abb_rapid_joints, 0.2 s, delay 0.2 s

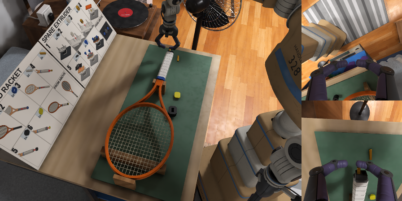R joints 91 61 -115 66 -65 13 -53, 387 -543 61, 3 5 -100, -87 50 0, 17, tips 0 -17 130, 0 17 131. L joints 116 35 -116 123 -70 11 30, 330 247 179, 0 0 -100, 82 57 0, 18, tips 0 18 130, 0 -17 130. Torso joints 550. Base. Camera 696 386 975, -14 -56 -82, -97 23 0
T_ROB_R: MoveAbsJ [90.8,60.9,-115.0,65.7,-65.0,12.6,-52.6], vmax, fine, tool0;
T_ROB_R: g_MoveTo 17.5;
T_ROB_R: Set_thumb [0.0,-17.1,129.8];
T_ROB_R: Set_index [0.0,17.0,130.5];
T_ROB_L: MoveAbsJ [115.8,35.5,-115.9,123.2,-70.2,11.3,29.9], vmax, fine, tool0;
T_ROB_L: g_MoveTo 17.9;
T_ROB_L: Set_thumb [0.0,17.5,129.9];
T_ROB_L: Set_index [0.0,-17.0,130.4];
Set_torso [550.5];
Set_base [0.0,0.0,0.0];

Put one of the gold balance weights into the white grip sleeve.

T_ROB_R: MoveAbsJ [90.4,59.2,-114.1,66.6,-65.1,11.6,-50.1], vmax, fine, tool0;
T_ROB_R: g_MoveTo 17.1;
T_ROB_R: Set_thumb [0.0,-17.0,129.8];
T_ROB_R: Set_index [0.0,16.6,130.4];
T_ROB_L: MoveAbsJ [115.8,35.4,-115.9,123.2,-70.2,11.3,29.9], vmax, fine, tool0;
T_ROB_L: g_MoveTo 18.0;
T_ROB_L: Set_thumb [0.0,17.3,130.0];
T_ROB_L: Set_index [0.0,-17.7,130.7];
Set_base [-0.1,0.0,0.0];
